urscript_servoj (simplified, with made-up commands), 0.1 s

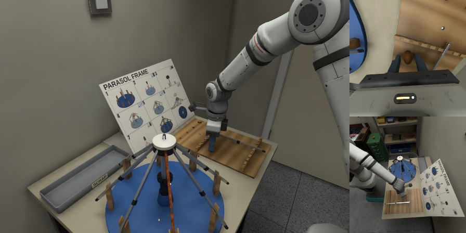R joints 22 32 107 0 41 -48, 539 -196 26, 0 0 -100, 44 -90 0, 40. Torso joints 347. Base. Camera 208 404 537, 57 -65 -50, -75 -66 1
servoj([0.3890, 0.5629, 1.8619, 0.0009, 0.7144, -0.8444])
rq_move(163)
set_torso([0.347])
set_base([0.000, 0.000, 0.0000])

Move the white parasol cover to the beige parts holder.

servoj([0.3869, 0.5043, 1.8429, 0.0005, 0.7921, -0.8422])
